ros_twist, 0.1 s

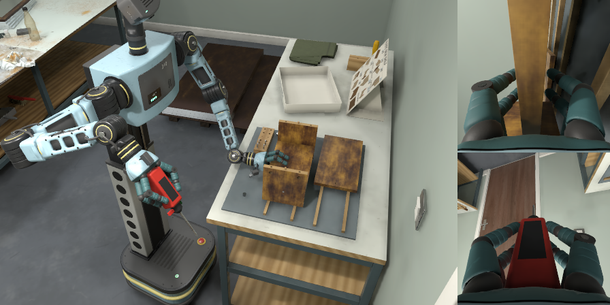R 462 -441 510, 74 -7 -67, 9 100 0, 35, tips 18 -27 129, 19 24 130, -19 25 130, -19 -25 130. L 540 238 89, 98 20 0, 0 0 -100, 38, tips 19 27 131, 19 -27 131, -19 -27 131, -19 27 131. Base. Camera 961 -994 1277, -37 66 -65, 88 47 -3

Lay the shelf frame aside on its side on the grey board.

right_twist: {linear: {x: 0.000, y: 0.000, z: 0.000}, angular: {x: 0.00, y: 0.00, z: 0.00}}
right_gripper: {position: 0.020}
right_thumb: {thumb_x: 0.000, thumb_y: 0.000, thumb_z: 0.000}
right_index: {index_x: 0.000, index_y: 0.000, index_z: 0.000}
right_middle: {middle_x: 0.000, middle_y: 0.000, middle_z: 0.000}
right_ring: {ring_x: 0.000, ring_y: 0.000, ring_z: 0.000}
left_twist: {linear: {x: 0.000, y: 0.000, z: 0.000}, angular: {x: 0.00, y: 0.00, z: 0.00}}
left_gripper: {position: 0.030}
left_thumb: {thumb_x: 0.000, thumb_y: 0.000, thumb_z: 0.000}
left_index: {index_x: 0.000, index_y: 0.000, index_z: 0.000}
left_middle: {middle_x: 0.000, middle_y: 0.000, middle_z: 0.000}
left_ring: {ring_x: 0.000, ring_y: 0.000, ring_z: 0.000}
cmd_vel: {linear: {x: 0.000, y: 0.000}, angular: {z: 0.00}}
